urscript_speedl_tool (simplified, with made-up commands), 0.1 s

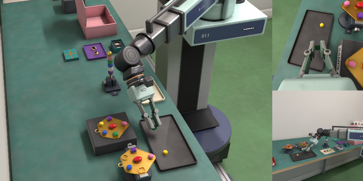R 54 811 883, 38 65 -66, -86 0 -50, 14. Camera 858, 0 61 79, 100 0 0

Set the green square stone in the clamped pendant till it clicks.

speedl(in_tool([0.169, 0.120, 0.056, -0.19, -0.01, 0.17]), a=5)
rq_move(255)
